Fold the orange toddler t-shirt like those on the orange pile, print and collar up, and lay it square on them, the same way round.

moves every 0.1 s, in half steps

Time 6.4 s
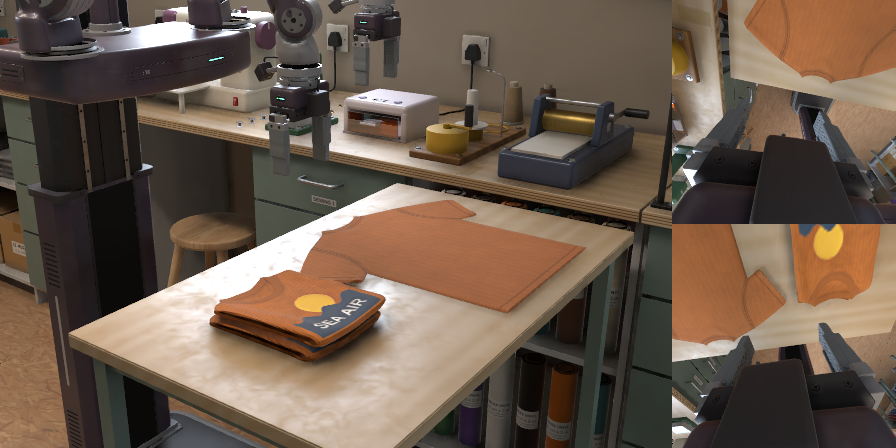C520 R485590567499600500443499418094e450472573 L519572659500600500443500418094e484454659

R497498500 L497498500
B502499504
B507496515
B515493529
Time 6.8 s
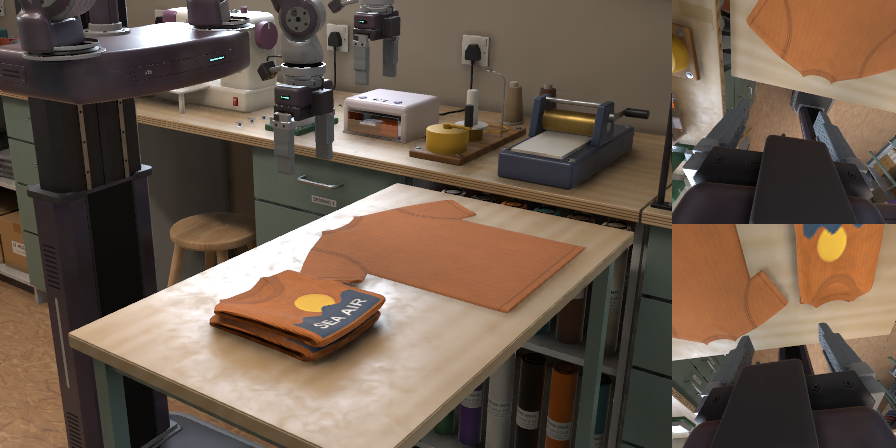C520 R487590568499600499445499416094e452472573 L519572661500600500446500416094e484454659

B522490542
B528487553
B533485563
B536484569
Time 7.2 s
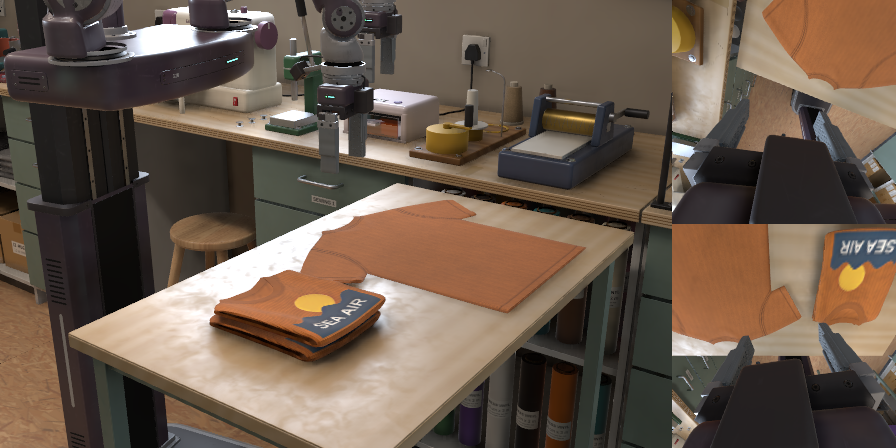C520 R504590571499600500460499408094e467472570 L520572667500600500460500408094e486454661

B538484573
B538484573
B536485569
B533486563
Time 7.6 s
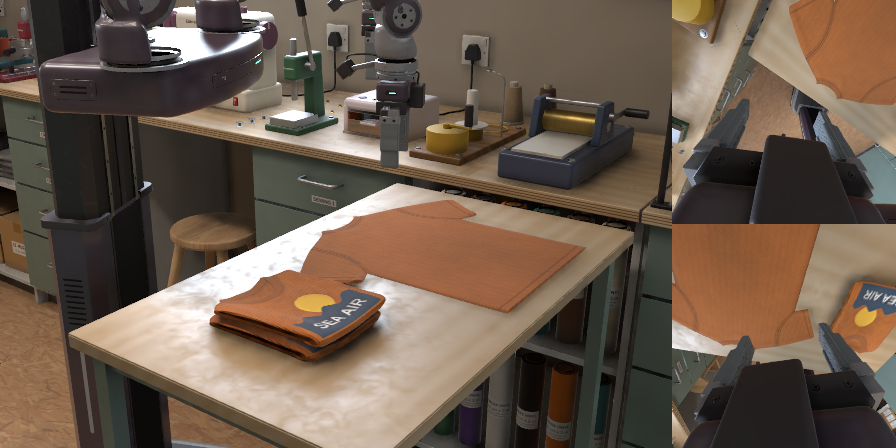C520 R525590579499600499481499402094e488472571 L520572677500600500481500402094e487454663

B529487555
B522489544
B516493531
B508496516
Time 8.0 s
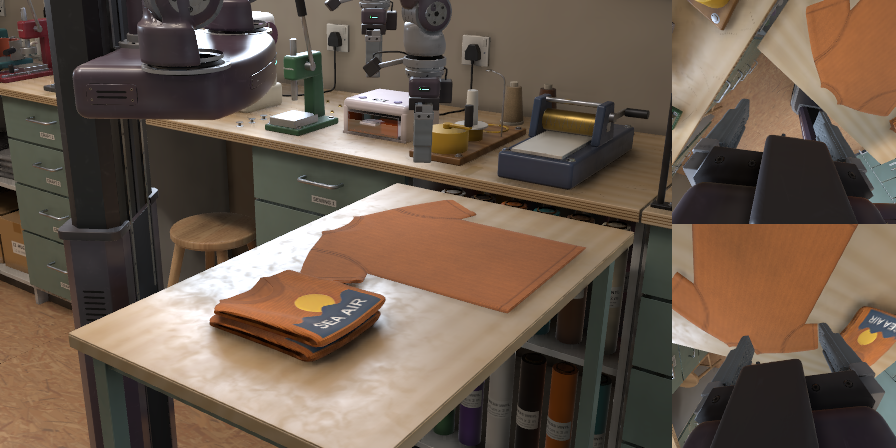C520 R536590586499600499493499400094e502472574 L518572682500600500493500400094e488454665

hold
hold
hold
hold
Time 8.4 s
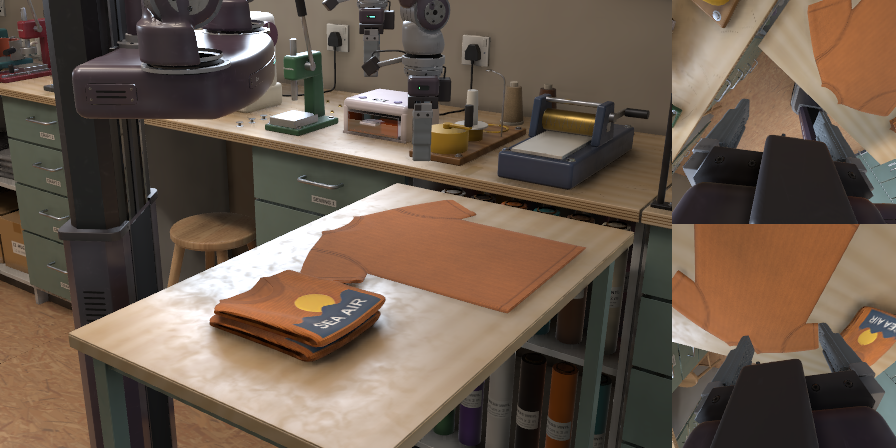C520 R535590586499600499493499400094e502472574 L517572683500600500493500400094e487454665

hold
hold
hold
hold
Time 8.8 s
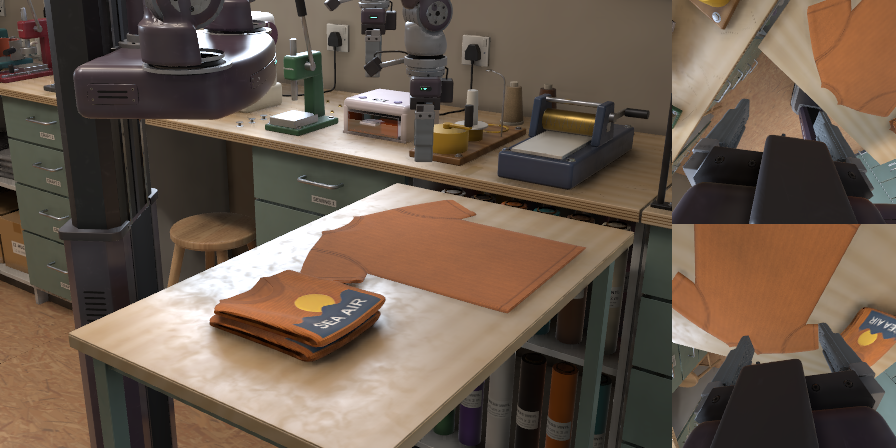C520 R535590586499600499493499400094e502472574 L518572683500600500493500400094e488454665

L496498499
R499508499e500512500 L499508499e501512501
R500526497e501528499 L500524497e500528500
R499540499e503540500 L500538497e500540500
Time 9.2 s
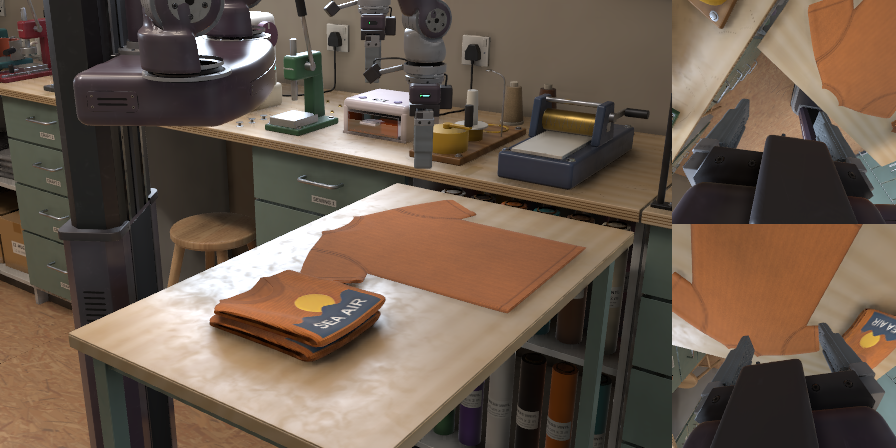C520 R535594586499600499493499400094e503475574 L518576683500600500493500400094e488457665

R499544499e501544501 L497544497e504544501
R497542497e500544500 L496542499e501542501
R497532497e497536497 L496532499e496536499
R496516499 L499514499e494520497
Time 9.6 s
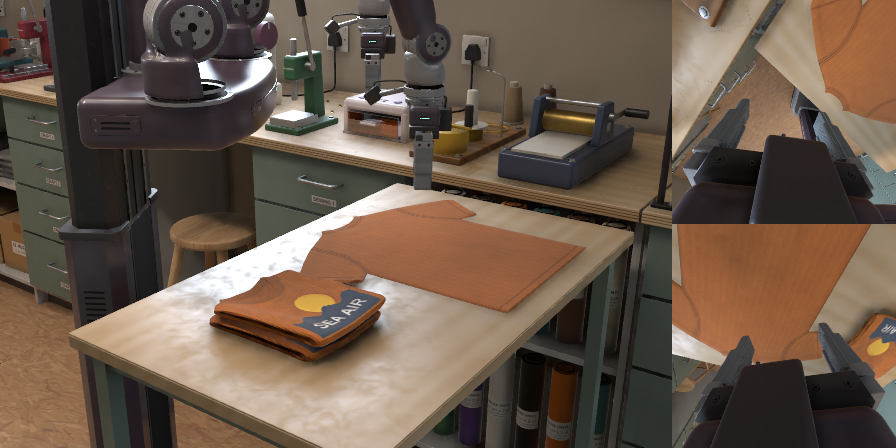C520 R535603586499600499493499400094e503484574 L518585683500600500493500400094e488466665

hold
hold
hold
hold
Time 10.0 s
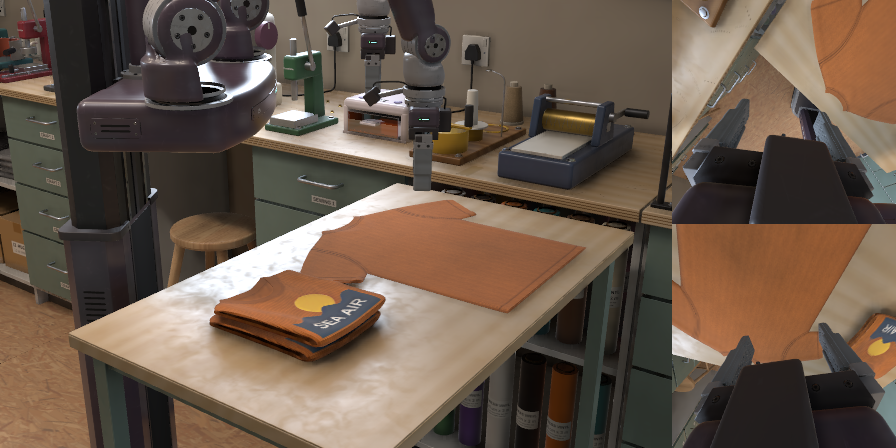C520 R535603586499600499493499400094e502485574 L518585683500600500493500400094e488467665

R507502484500504500497 L498504482500502500500
R515506470500508500494 L498508465500504500496
R520510461500510500500 L500512453500506500500
R522512457501512499495 L500514448500508500496
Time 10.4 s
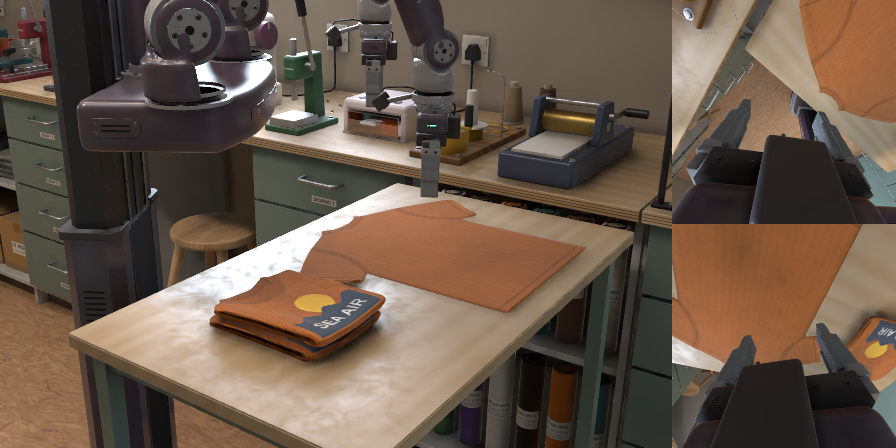C520 R539605580499600499487499401083e505487571 L519587675500600500490500401088e489467662

R524514454501514499500 L499516443500508500500
R526514453499514499495 L497518439500508500497
R528514450499514499500 L497520434499510499500
R530514448501514499495 L497522431499510499496
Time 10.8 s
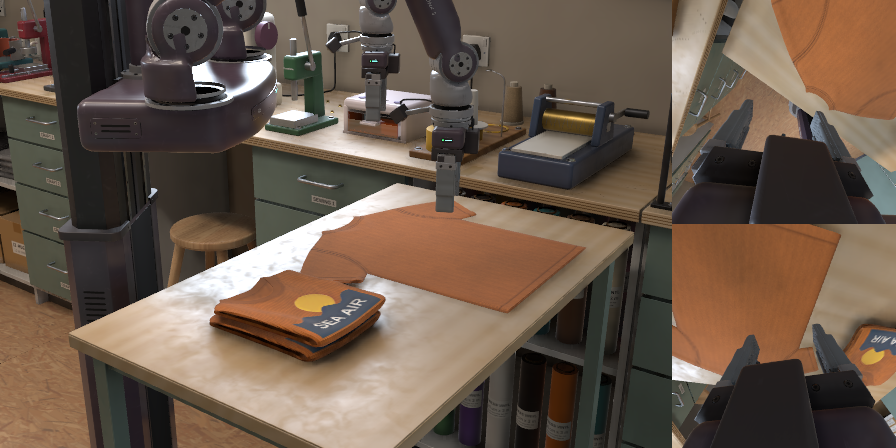C520 R546608570499600500476500403073e509490564 L519592662500600500483500401081e493469656

R530516448501514499500 L494522428499510499500
R530516448499516499494 L492524424499510499497
R528518450499516499500 L488526422500510500500
R526518453499514499494 L487528421500512500496
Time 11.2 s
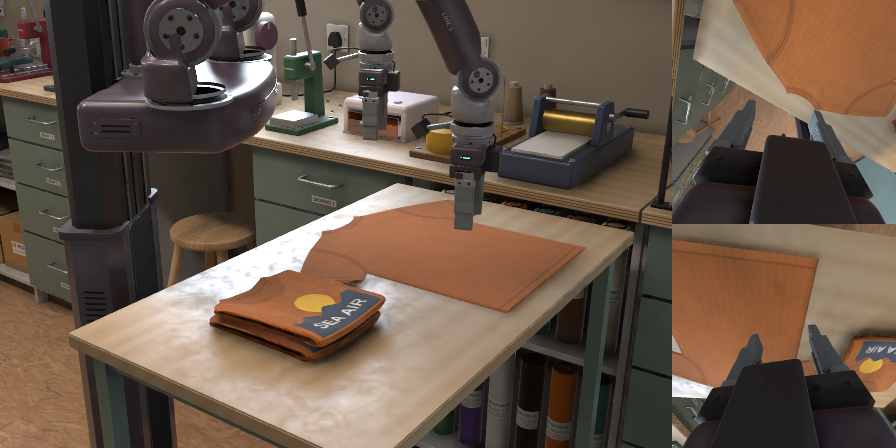C520 R553612559499600500465500406061e514496557 L518598646500600501476501403074e498472646

R523518458499514499500 L484528421497512500500
R522518463501514499494 L480530420497512500496
R520518470501512499500 L477530420499512499500
R516518474499510499500 L473532421499512499495
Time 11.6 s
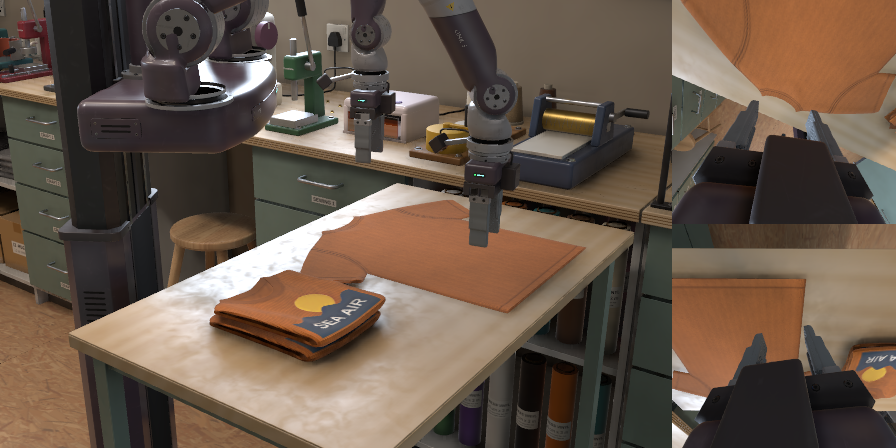C520 R557616553500600501457501410055e517502552 L515604630500600501468500405070e501477633

R512518478499510499500 L470532424499512499500
R511518483499510499495 L468532426500512500496
R511518486500508500500 L468532426500512500500
R510518487500508500500 L468532426499510499495
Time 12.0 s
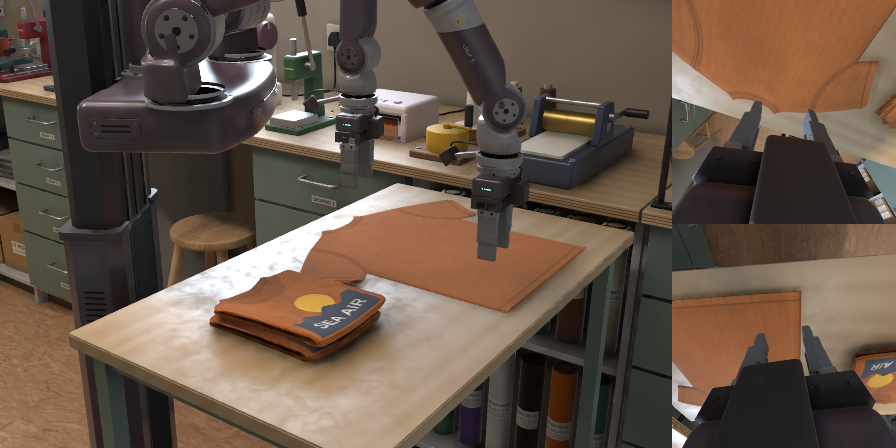C520 R561621548499600500450500413050e519507549 L508612612500600500459500409056e501484617

R508516488499508499500 L467532427499510499500
R507514490499508499496 L467530427500512500496
R505514491501506499500 L467528430500512500500
R505514491501506499500 L469528431499510499496
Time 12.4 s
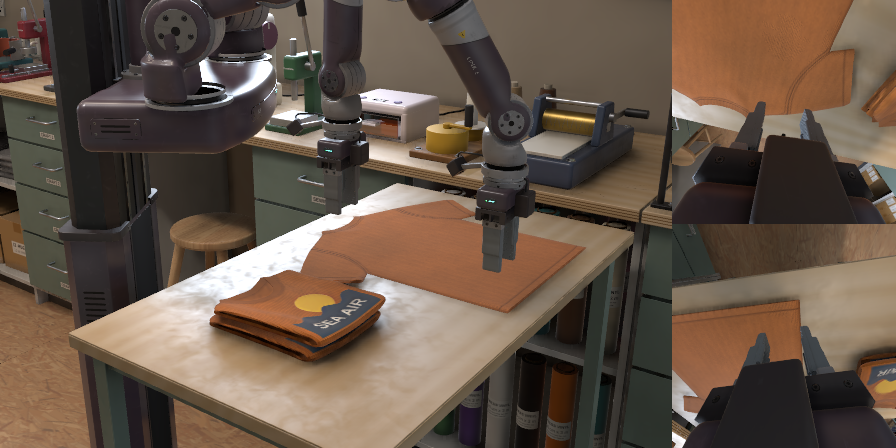C520 R563625546500600501445500416046e520511548 L501619597500600501451500413048e497491602

R504514493500506500500 L469528434499508499500
R504514496500504500496 L469526437499508499497
R503512497499504499500 L470524441500510500500
R501510499 L472522446500508500500
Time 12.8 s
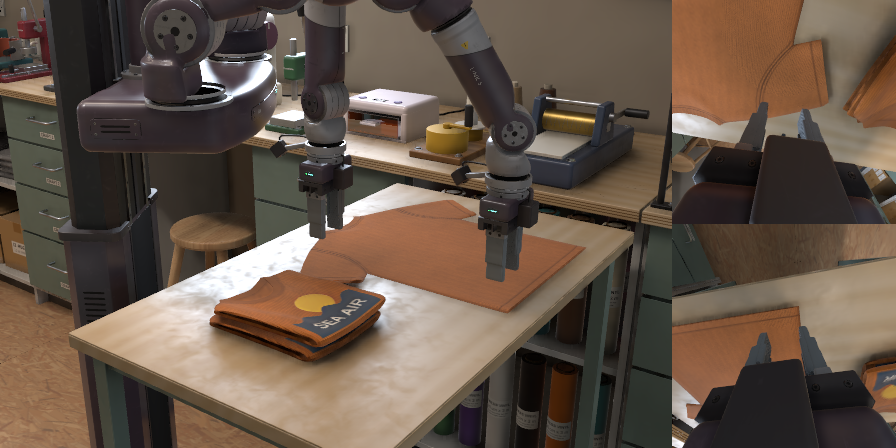C520 R564628544500600500442500418042e521515547 L495625585500600501446500416045e490498590

R501508499500502500500 L473520450499508499500
R500508500500502500500 L473518455499508499496
R499508501 L476516461
R499504501500502500497 L479512467500504500500
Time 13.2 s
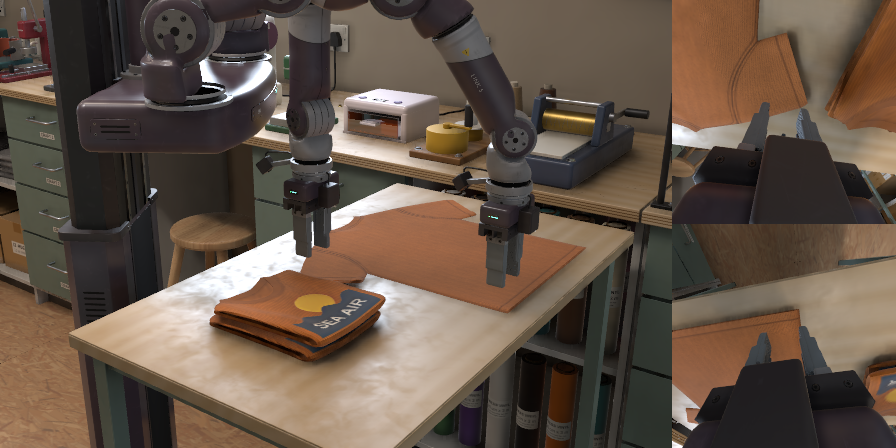C520 R564631544500600500441500419042e522517547 L489630575500600500442500418041e485503582

R499502501500500500497 L488506480
Le484508523
Le488504527
L500498500
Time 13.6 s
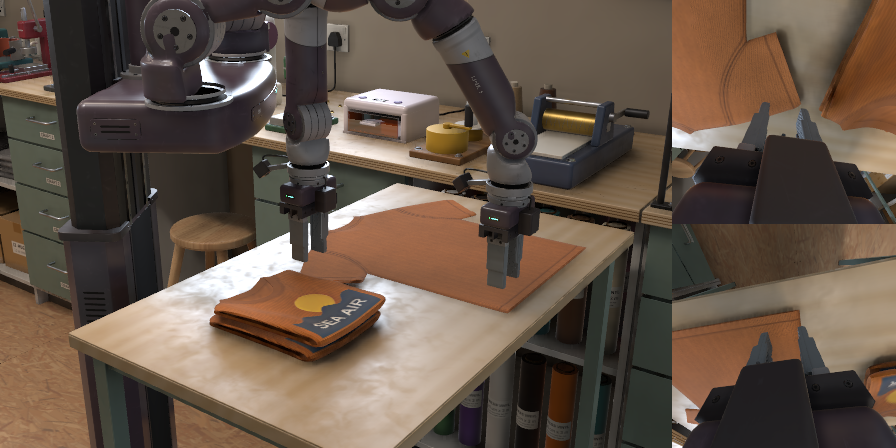C520 R564631544500600500441500419039e522518547 L489631573500600500441500419041e484504580

Le488504524
Le488504524
Le488504527
Le488504527
Le488504527
Le488504527
Le488504527
R497496503 Le487504526
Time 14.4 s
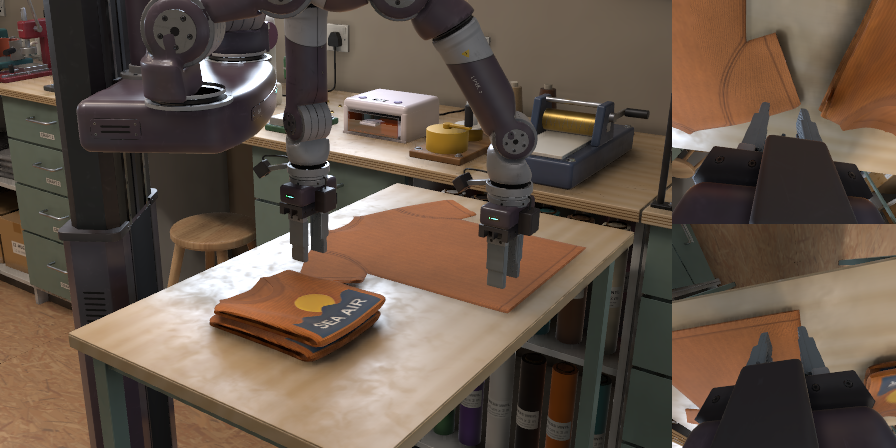C520 R564631544500600500441500419039e522518547 L489631573500600500441500419041e484504580

L497496503
R497496503 Le488502524
Le488504524
Le488506524
Le488506524
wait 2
R499500501 L499502501
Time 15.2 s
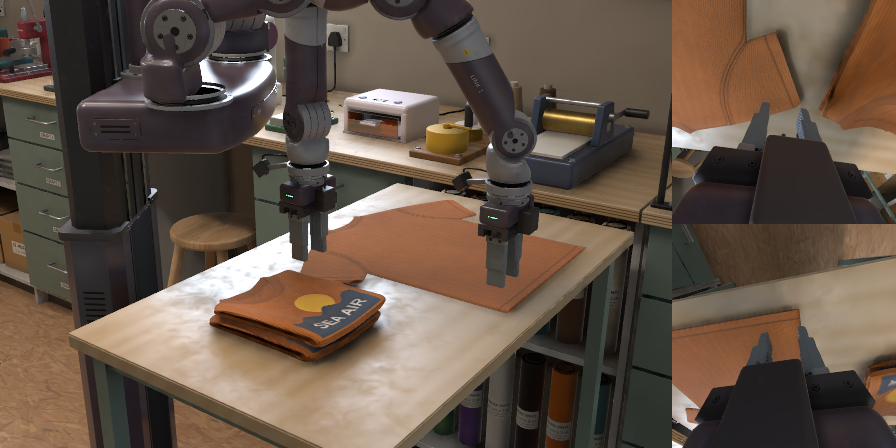C520 R564631544500600500441500419039e522517547 L488630573500600500441500419041e484504580

R500504503 L497506503
R500508503 L499510504
R499510504 L500510503499500499500
R499510501499502499500 L500510503
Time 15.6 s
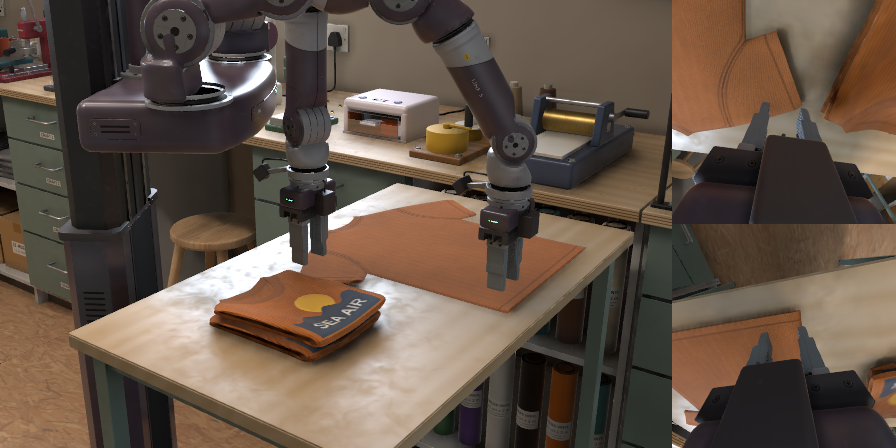C520 R564633544500600500441500419039e522519547 L488633573500600500441500419041e484506580

R499508501 L500508503
R500508503 L499508501
R500508503 L499510501
R499510501 L500510503
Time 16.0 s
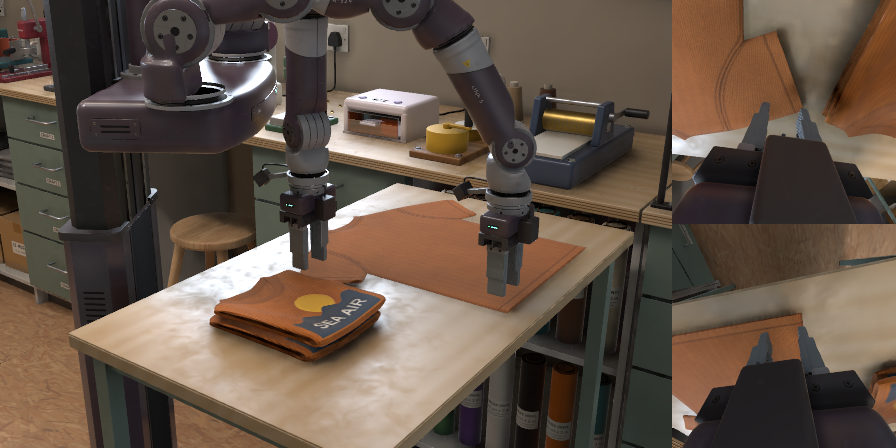C520 R564635544500600500441500419039e522521547 L489635574500600500441500419041e484508579

R497510503 L500510503
R500508503 L499510501
R500508503 L499510501
R499508501 L499510501
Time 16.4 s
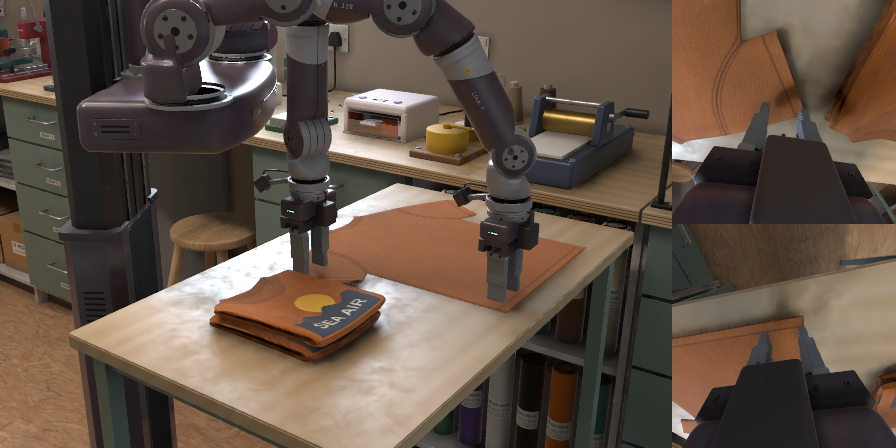C520 R564637544500600500441500419039e523523547 L489638574500600500441500419041e485510579

R497510503 L499510501
R499510501 L499510501
R499508501 L499508501
R499504501 L499504501
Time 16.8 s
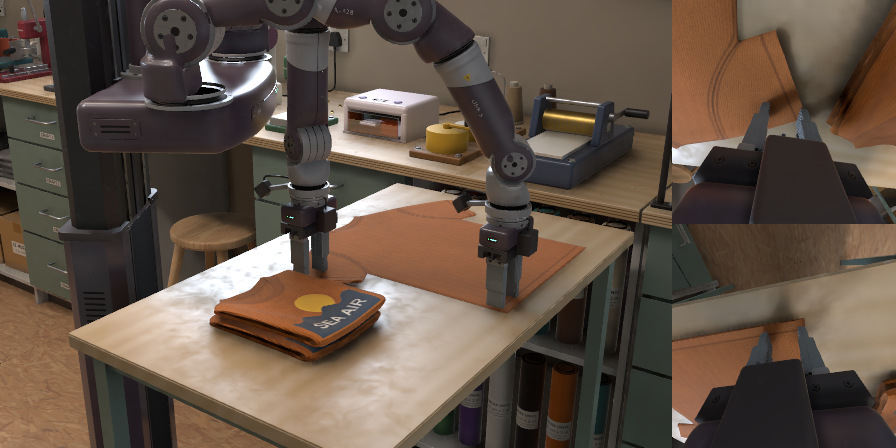C520 R564640544500600500441500419039e523526547 L489640574500600500441500419041e485513579

L497502503
R499496501 L499498501
hold
L499500501
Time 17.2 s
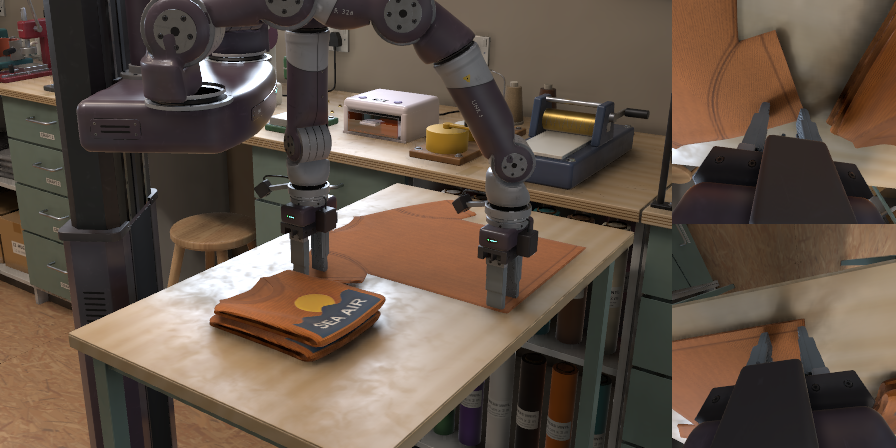C520 R564640544500600500441500419039e523526547 L489640574500600500441500419041e485513579

hold
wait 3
R499502501 L499502501
R499504501
R499504501
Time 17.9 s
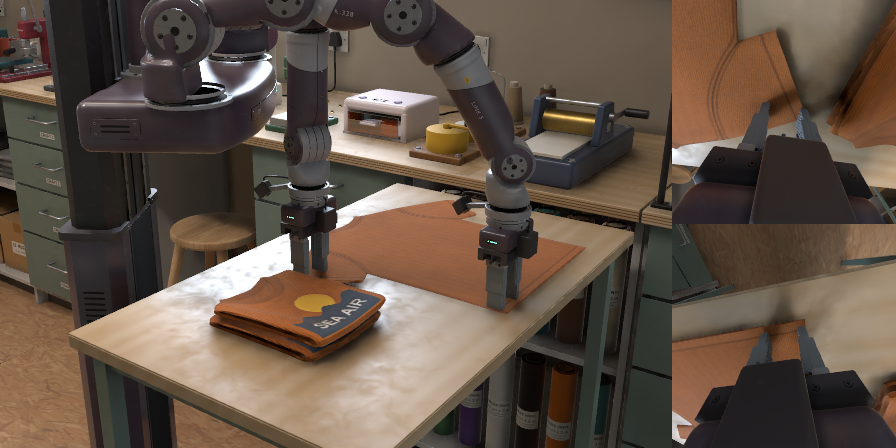C520 R564641544500600500441500419039e523526547 L489640574500600500441500419041e485513579

R497504503
L499504501
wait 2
L500502503
R499504504 L500502506
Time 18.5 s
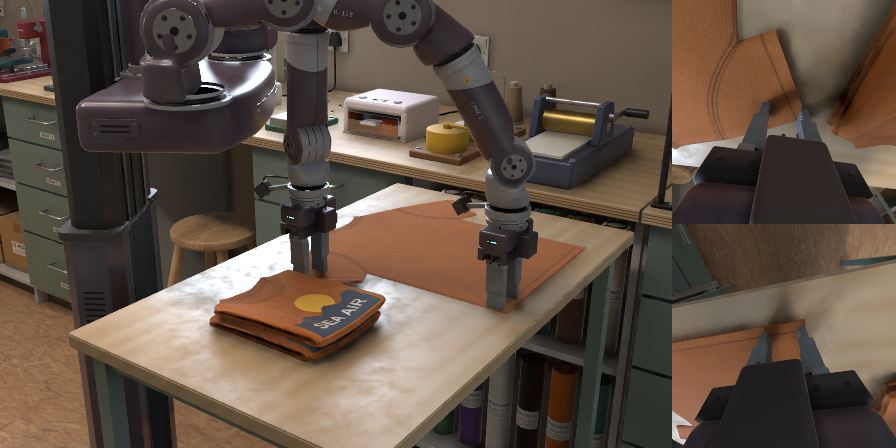C520 R564641544500600500441500419039e523527547 L489640574500600500441500419041e485513579

R502504507500500500497 L502502507500500500495
R502502507 L502502507
R502502507500500500493 L502504507500500500495
R502504507 L502504507
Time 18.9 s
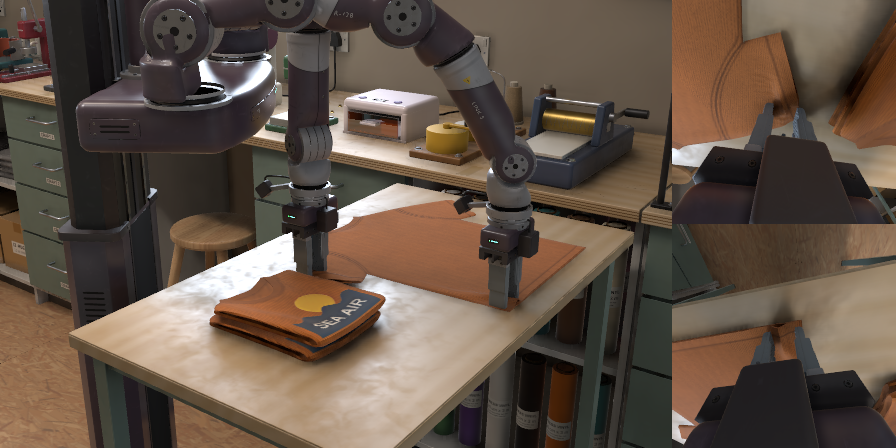C520 R565641545500600500441500419031e523527548 L489640574501600500441500419031e486513579

R502504507500500500495 L503502508500500500496
R499504507 L503502508
R499504507500500500496 L502504507500500500495
R499504507 L500504508
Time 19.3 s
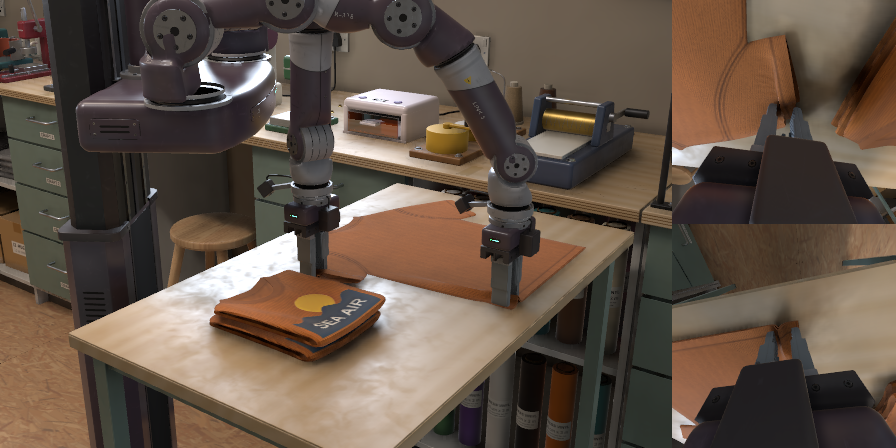C520 R566641546501600500441500419022e523528548 L490640575501600499441500419022e486513580

R500504506500500500495 L502504510501500501495
R502504507 L502502510
R502504507500500500495 L502504507500500500496
R500504506 L502504507
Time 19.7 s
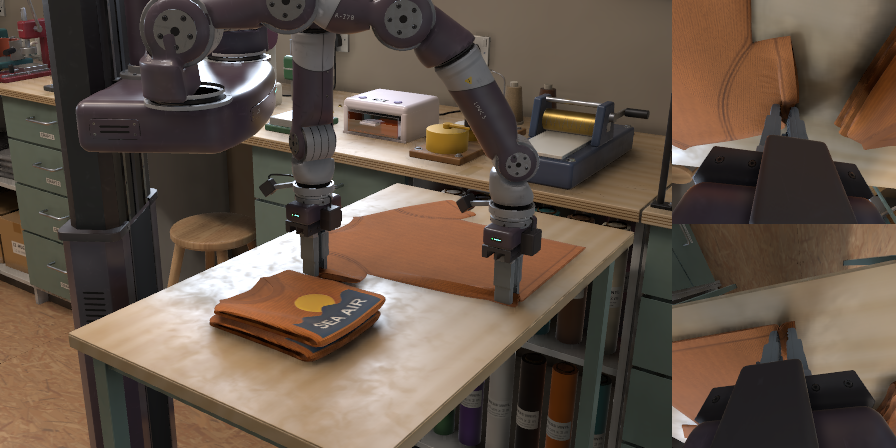C520 R567641547501600500441500419013e523528549 L491640576500600500441500419014e487513580

R500504506500500500496 L500504508500500500496
L500502508
R499504504500500500495 L500504506501500501495
L499504504500500500495
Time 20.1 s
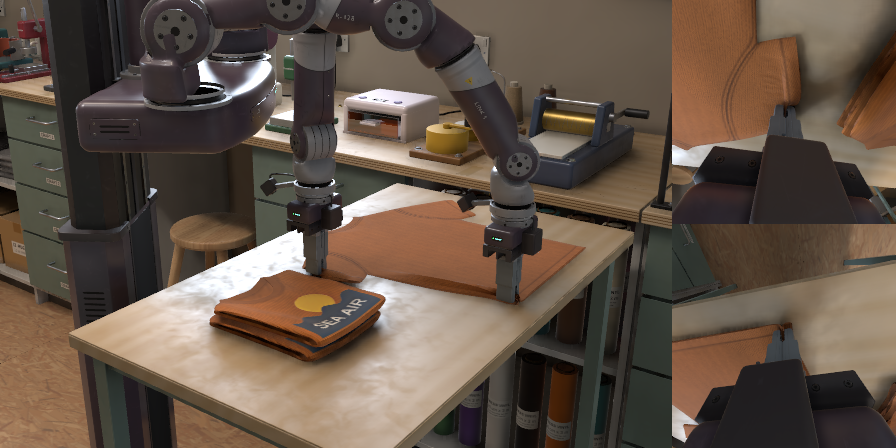C520 R567641548501600500441500419004e523528549 L491640577500600500441500419004e488513581

R497502503
L500504503
R497504503
L500502503500500500490
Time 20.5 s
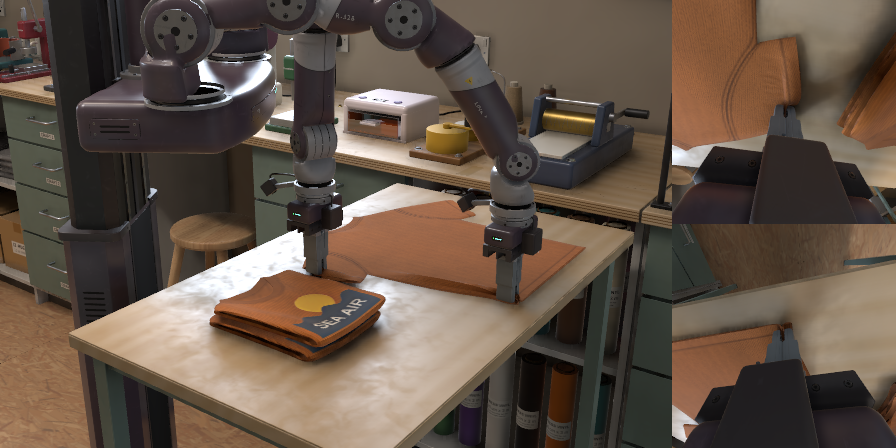C520 R567641548501600500441500419004e523528549 L491640577500600499441500419004e488513581

hold
L500504503
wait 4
R497502503 L499496504
R497498503 L500488506
